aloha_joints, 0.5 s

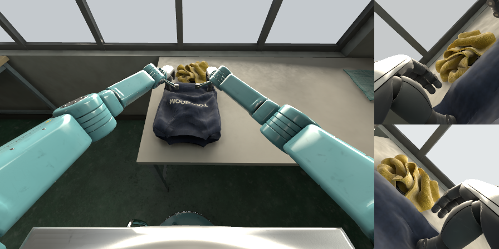R joints 68 4 -56 41 9 -40 49, 757 -110 819, 31 0 -95, 95 0 31, 51, tips 15 12 124, 21 78 125, 4 78 125. L joints 75 3 -72 30 33 -26 38, 766 84 819, 31 -6 -95, -93 17 -32, 52, tips 14 -11 124, 21 -78 125, 4 -78 125. Torso joints 262. Base. Head 0 55. Camera 159 0 1305, 57 0 -82, 0 -100 0
[1.316, 0.044, -1.253, 0.528, 0.568, -0.461, 0.662, 0.54, 0.014, -0.011, 0.124, 0.021, -0.078, 0.125, 0.004, -0.078, 0.125, 1.195, 0.077, -0.974, 0.718, 0.155, -0.701, 0.856, 0.53, 0.015, 0.012, 0.124, 0.021, 0.078, 0.125, 0.004, 0.078, 0.125, 0.262, 0.000, 0.000, 0.000, 0.001, 0.959]

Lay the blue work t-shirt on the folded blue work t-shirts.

[1.322, 0.018, -1.253, 0.470, 0.552, -0.417, 0.662, 0.48, 0.015, -0.017, 0.124, 0.021, -0.078, 0.125, 0.004, -0.079, 0.125, 1.199, 0.066, -0.974, 0.686, 0.120, -0.662, 0.881, 0.48, 0.015, 0.017, 0.124, 0.021, 0.078, 0.125, 0.004, 0.078, 0.125, 0.262, 0.000, 0.000, 0.000, 0.003, 0.957]
